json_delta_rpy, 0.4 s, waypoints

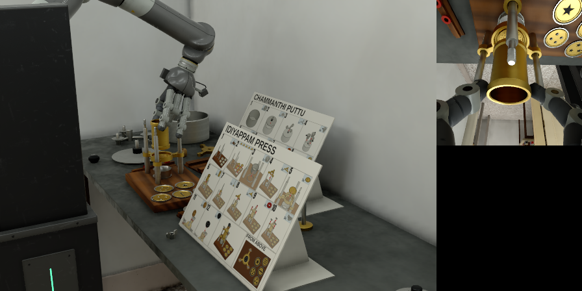R 309 -447 987, 2 50 -86, -100 5 0, 51, tips 0 -39 176, 30 99 175, 0 35 178, -30 95 176. Base. Camera -1373 180 1437, 86 -42 -29, -45 -90 -3

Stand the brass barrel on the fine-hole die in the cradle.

{"arm": {"position": {"x": 0.3, "y": 0.0, "z": -7.6}, "rotation": {"roll": -0.2, "pitch": 0.0, "yaw": 0.0}, "grip": 0.24, "thumb": {"thumb_x": 0.0, "thumb_y": 19.9, "thumb_z": -4.9}, "index": {"index_x": 0.0, "index_y": -0.3, "index_z": 0.2}, "middle": {"middle_x": 0.0, "middle_y": -29.9, "middle_z": -9.1}, "ring": {"ring_x": 0.0, "ring_y": 0.2, "ring_z": -0.4}}, "base": {"forward": 0.0, "left": 0.0, "turn_left": 0.1}}
